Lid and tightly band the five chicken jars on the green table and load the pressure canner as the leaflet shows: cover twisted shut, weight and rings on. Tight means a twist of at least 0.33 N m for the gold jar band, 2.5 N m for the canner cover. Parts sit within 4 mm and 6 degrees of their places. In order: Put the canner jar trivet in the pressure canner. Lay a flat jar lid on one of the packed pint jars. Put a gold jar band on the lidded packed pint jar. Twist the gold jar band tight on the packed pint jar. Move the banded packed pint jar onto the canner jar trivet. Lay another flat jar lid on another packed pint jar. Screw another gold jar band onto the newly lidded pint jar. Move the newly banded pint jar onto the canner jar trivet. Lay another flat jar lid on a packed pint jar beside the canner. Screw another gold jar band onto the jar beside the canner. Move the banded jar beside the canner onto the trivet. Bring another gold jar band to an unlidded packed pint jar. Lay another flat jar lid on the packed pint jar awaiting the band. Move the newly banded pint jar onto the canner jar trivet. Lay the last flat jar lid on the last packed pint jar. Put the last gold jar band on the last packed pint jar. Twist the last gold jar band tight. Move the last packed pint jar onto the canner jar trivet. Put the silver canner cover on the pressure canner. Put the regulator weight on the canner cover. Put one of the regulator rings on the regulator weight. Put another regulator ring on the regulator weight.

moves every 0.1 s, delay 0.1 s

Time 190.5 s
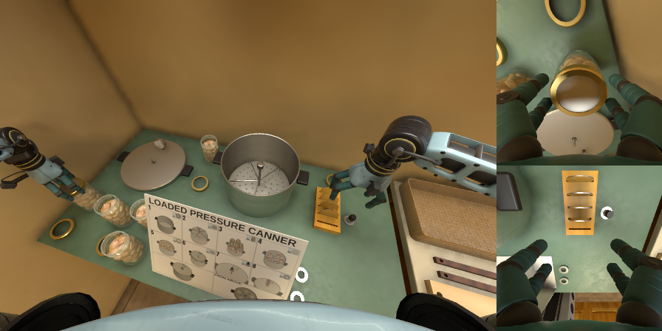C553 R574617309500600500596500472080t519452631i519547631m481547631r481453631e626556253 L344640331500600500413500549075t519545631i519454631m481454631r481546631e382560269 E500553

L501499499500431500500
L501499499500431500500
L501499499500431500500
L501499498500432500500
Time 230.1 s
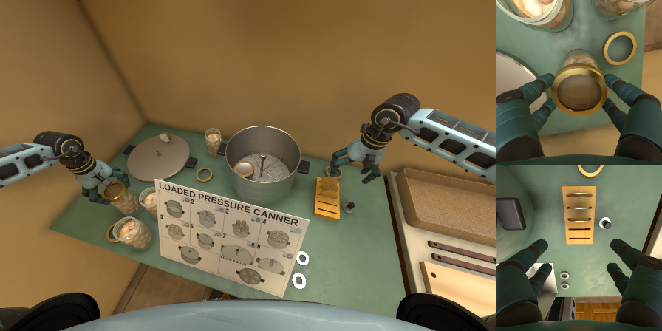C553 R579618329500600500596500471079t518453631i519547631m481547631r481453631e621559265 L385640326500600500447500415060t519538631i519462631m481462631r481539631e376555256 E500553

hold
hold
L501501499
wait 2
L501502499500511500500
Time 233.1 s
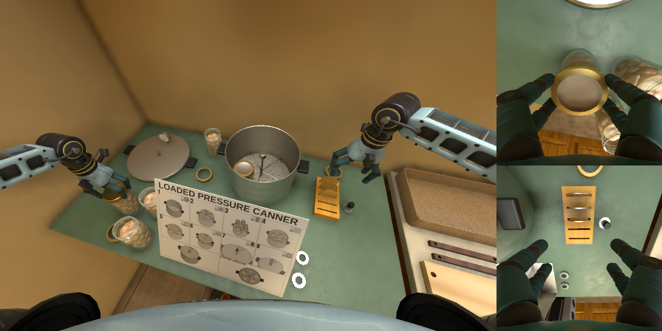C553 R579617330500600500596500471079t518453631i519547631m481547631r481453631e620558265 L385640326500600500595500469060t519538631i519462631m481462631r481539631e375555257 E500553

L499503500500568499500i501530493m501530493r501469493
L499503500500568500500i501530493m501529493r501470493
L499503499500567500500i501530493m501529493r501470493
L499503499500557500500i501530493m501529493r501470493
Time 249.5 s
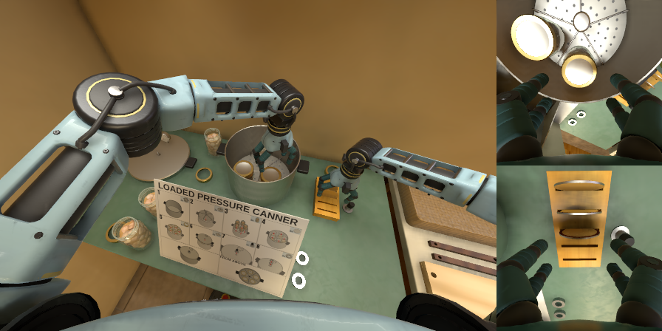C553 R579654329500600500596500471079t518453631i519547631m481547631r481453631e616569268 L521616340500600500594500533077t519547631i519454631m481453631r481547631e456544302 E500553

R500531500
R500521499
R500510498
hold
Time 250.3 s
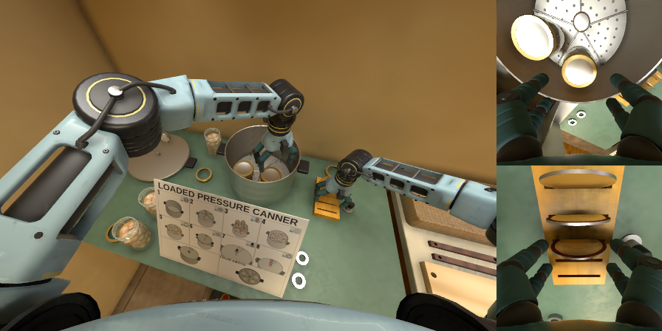C553 R579662329500600500596500471074t518455631i519545631m481545631r481455631e614573269 L521616340500600500594500533077t519547631i519454631m481453631r481547631e456544302 E500553

Rt500504500i500495500m500495500r500505500
Rt500504500
Rt500504500i500495500m500495500r500505500
Rt500504500i500495500m500496500r500505500
Rt500504500
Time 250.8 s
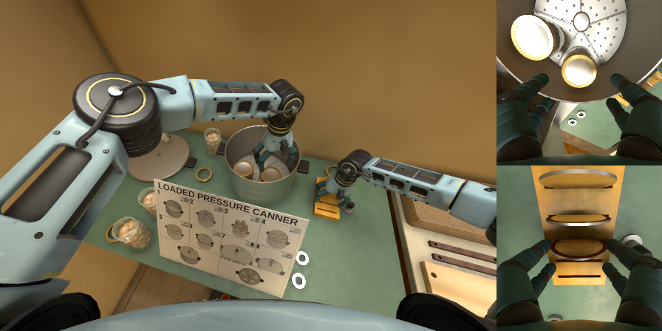C553 R579662329500600500596500471066t518459631i519541631m481539631r481460631e614573269 L521616340500600500594500533077t519547631i519454631m481453631r481547631e456544302 E500553

Rt500501500i500497500m500497500
hold
Rm500499500
Rt500503500i500496500m500498500r500502500
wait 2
Le500507501
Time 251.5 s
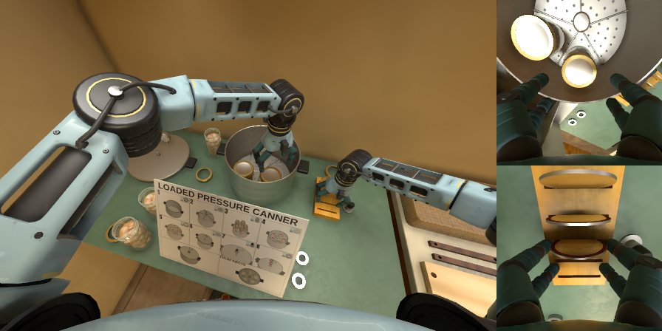C553 R579662329500600500596500471065t518459631i519540631m481536631r481464631e614573269 L521616340500600500594500533077t519547631i519454631m481453631r481547631e456544302 E500553

Le498518503
Le494527503
Re499502501 Le495534502
Le498537501
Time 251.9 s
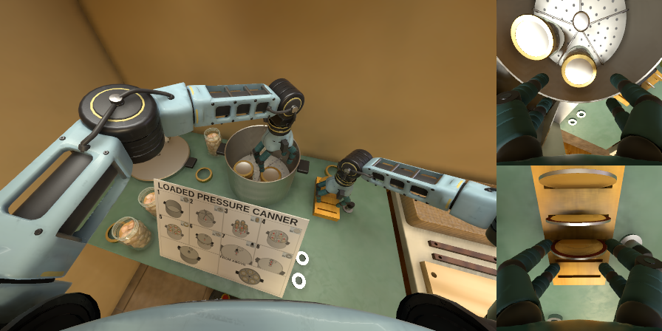C553 R579661329500600500596500471065t518459631i519540631m481536631r481464631e614573269 L521615340500600500595500533077t519547631i519454631m481453631r481547631e454551303 E500553

Le501537499
R499499499 Le502528498
hold
hold
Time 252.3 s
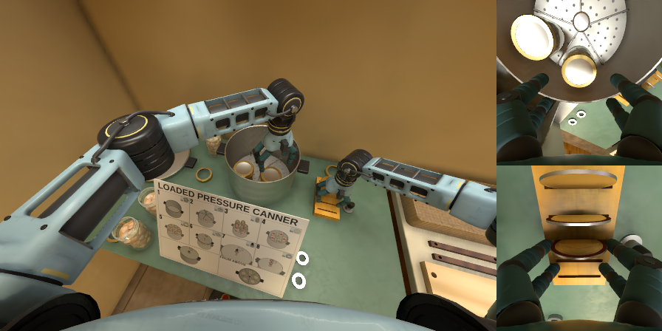C553 R579661329500600500596500471065t518459631i519540631m481536631r481464631e614573269 L521616340500600500594500533077t519547631i519454631m481453631r481547631e453561302 E500553

hold
hold
R499494499 L493494496
R499488499 L486487492500499500500
R499479499 L474476484
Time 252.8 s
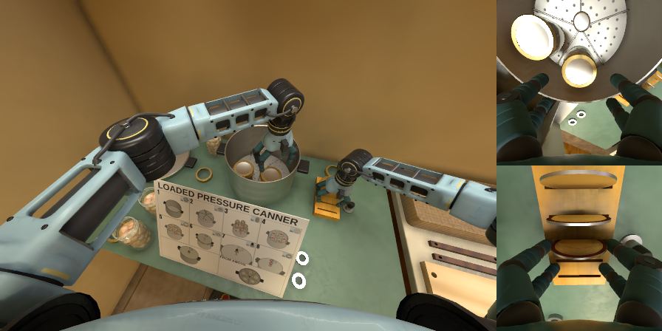C553 R579660329500600500596500471065t518459631i519540631m481536631r481464631e614573269 L519614339500600500594500533077t519547631i519454631m481453631r481547631e451560303 E500553

R499472499 L463468478
R499467499 L453462472500499500500
R499463499 L447461469
R499455499 L442465465499499501500
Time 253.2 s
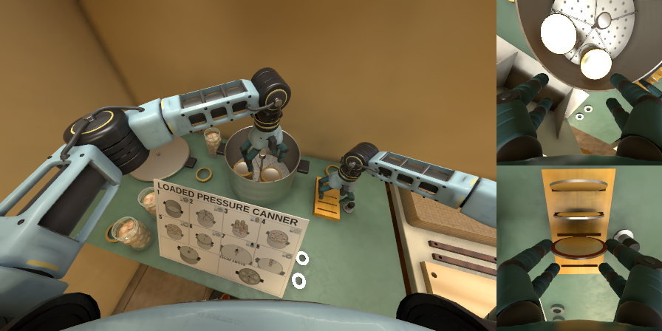C553 R579651329500600500596500471065t518459631i519540631m481536631r481464631e617569267 L508604332501600501594499534077t519547631i519454631m481453631r481547631e433557304 E500553

R499447499e507480496 L439471464498499501500e440488485
R499438499 L439480464498498501500e441487482
R499433499 L442487466
R499434499 L454493472
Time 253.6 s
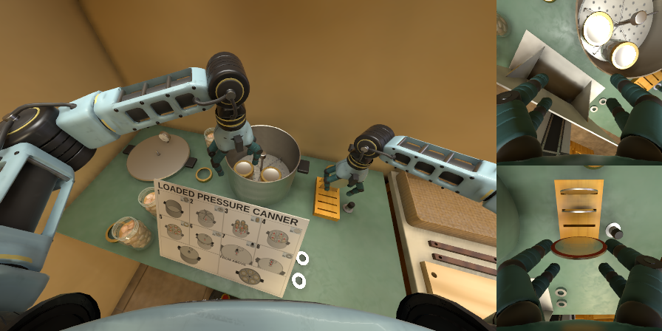C553 R579632329500600501596500472065t518459631i519540631m481536631r481464631e620562265 L487595321501600502593499536077t519547631i519454631m481453631r481547631e412553298 E500553

R499439499 L467496479
R500452500 L481499488
R500466500
R500481500
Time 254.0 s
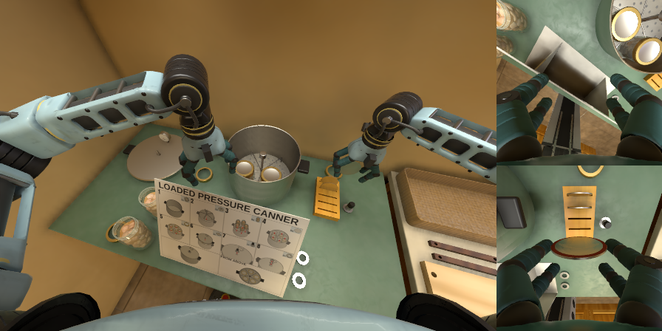C553 R579612329500600500596500472065t518459631i519540631m481536631r481464631e621558264 L477594315501600501593499536077t519547631i519454631m481453631r481547631e404553294 E500553

hold
hold
hold
hold
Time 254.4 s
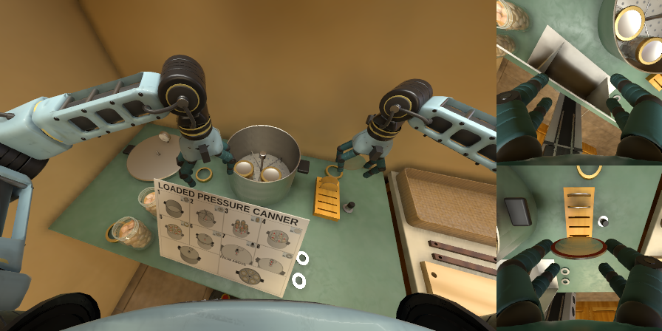C553 R579610329500600500596500471065t518459631i519540631m481536631r481464631e621557264 L476594314500600500593500536077t519547631i519454631m481453631r481547631e404553294 E500553

B501502503
B504507513
B509515527
B513522541
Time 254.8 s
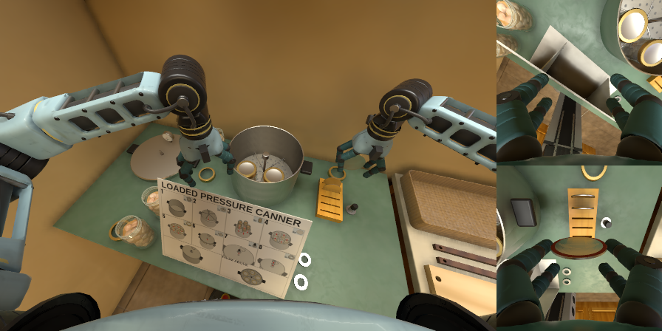C552 R578610329500600500596500471065t518459631i519540631m481536631r481464631e618557266 L476593315499600500593501536077t519547631i519454631m481453631r481547631e402553295 E500553

B516529552
B518535561
B520539568
B522541573
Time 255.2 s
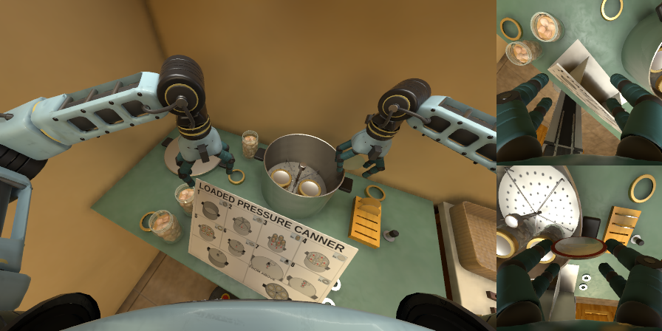C553 R579610329500600500596500471065t518459631i519540631m481536631r481464631e620557264 L476594314500600500593500536077t519547631i519454631m481453631r481547631e404553293 E500553

B522541574
B521540572
B519538567
B518534559
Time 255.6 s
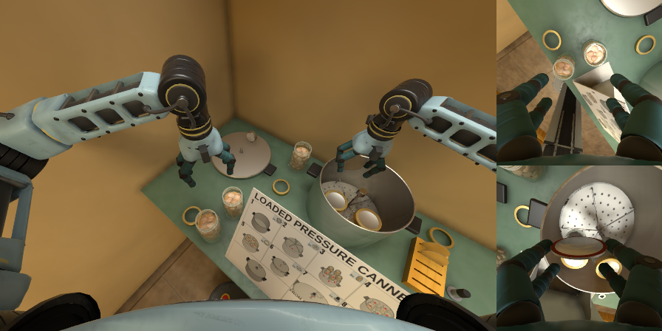C553 R579610328500600500596500471065t518459631i519540631m481536631r481464631e621557263 L477594314500600500593500536077t519547631i519454631m481453631r481547631e405553293 E500553

B515528549
B511520537
B507513524
B503505510
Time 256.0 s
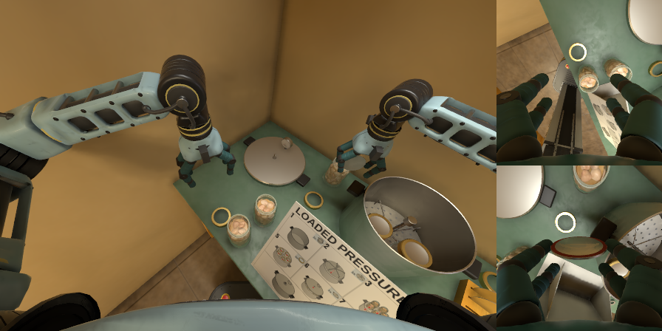C553 R580609328501600500596499471065t518459631i519540631m481536631r481464631e622557263 L477594314501600500593500536077t519547631i519454631m481453631r481547631e406553293 E500553

hold
L503499498
hold
R498499500
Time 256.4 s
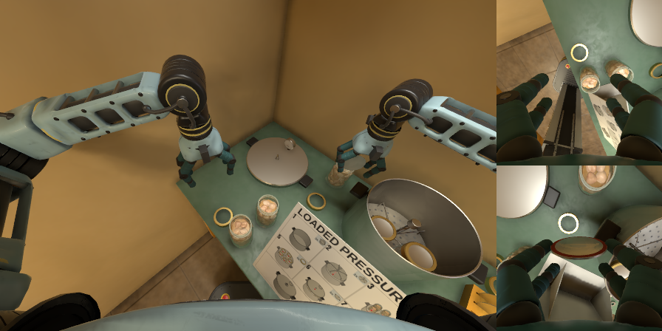C553 R579610329500600500596500471065t518459631i519540631m481536631r481464631e620557265 L476593314500600500593500536077t519547631i519454631m481453631r481547631e404553294 E500553

hold
hold
hold
hold
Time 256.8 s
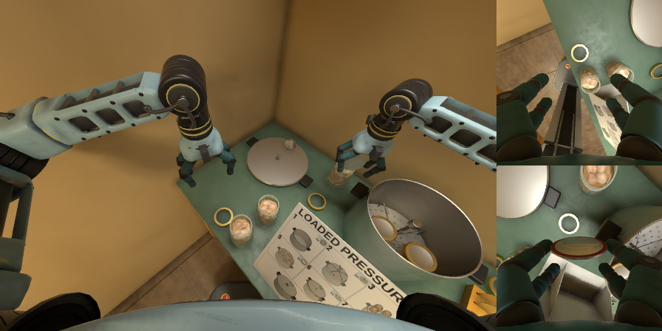C553 R579610329500600500596500471065t518459631i519540631m481536631r481464631e621557264 L477594314500600500593500536077t519547631i519454631m481453631r481547631e404553294 E500553

R500500502500506500500 L500509499500499500500
R501500507500513500500 L499520499500498500500
R502500515500525500500 L498540499500497500500
R504501521500535500500 L499556499500496500500
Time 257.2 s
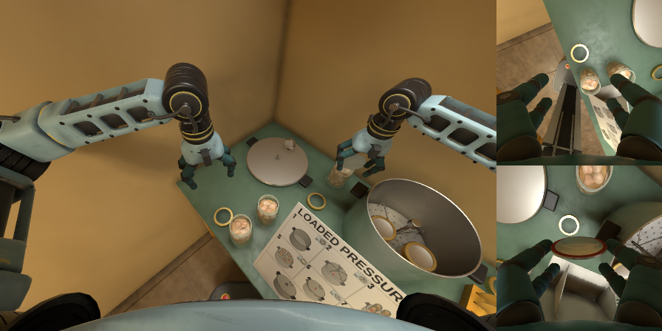C553 R580610331500600500591500458065t518459631i519540631m481536631r481464631e620557266 L477600314500600500592500538077t519547631i519454631m481453631r481547631e404556294 E500553

R505503526500544500500 L499569499500494500500
R506505529501549499500 L499575498501494500500
R506507530501551499500 L499579498501493499500
R506510531501552499500 L499579498501494499500
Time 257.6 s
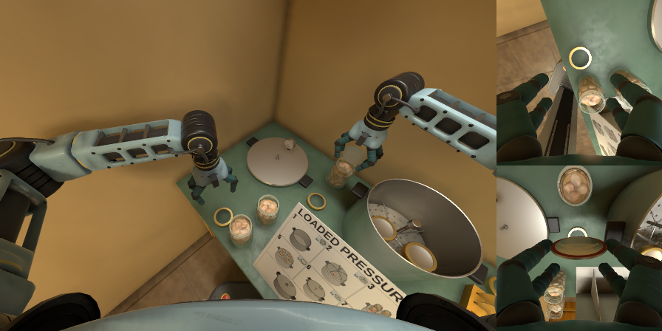C553 R582612341500600499555500417065t518459631i519540631m481536631r481464631e616559272 L477625314499600499590501545077t519547631i519453631m481453631r481547631e404567292 E500553

R506513531501553499500 L499577498501494499500
R506515531501553499500 L499572498501494499500
R507517531501552499500 L499557498
R507519530501551499500 L499541498501497500500
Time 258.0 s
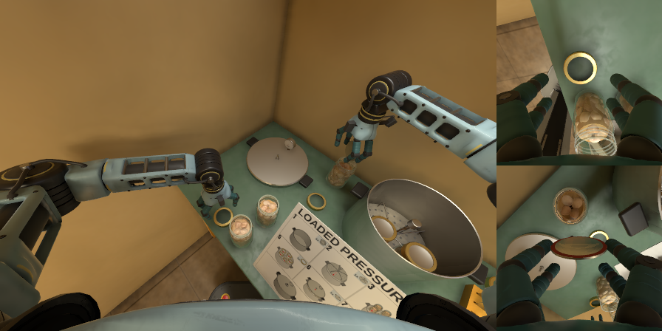C553 R585617352500600499495499400065t518459631i519540631m481536631r481464631e610562280 L476650314500600499586501551077t519547631i519453631m481453631r481547631e406577290 E500553

R506520528501549499500 L499522499501498500500
R505520525501544499500 L500510499
R503518518501533499500
R502514511501521499500
